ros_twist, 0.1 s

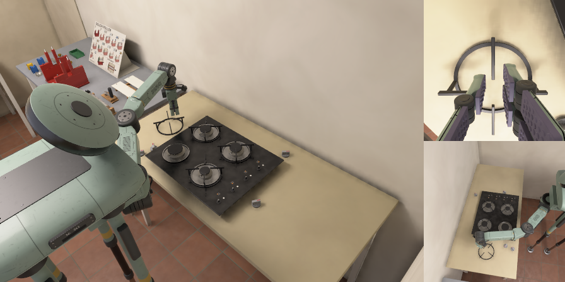R 739 433 923, -1 -1 -100, -51 -86 1, 20. Base. Camera -51 -806 1972, 48 58 -66, 72 -69 -8

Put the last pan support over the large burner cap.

twist: {linear: {x: 0.003, y: 0.001, z: -0.016}, angular: {x: 0.00, y: 0.00, z: 0.00}}
gripper: {position: 0.020}
cmd_vel: {linear: {x: 0.000, y: 0.000}, angular: {z: 0.00}}
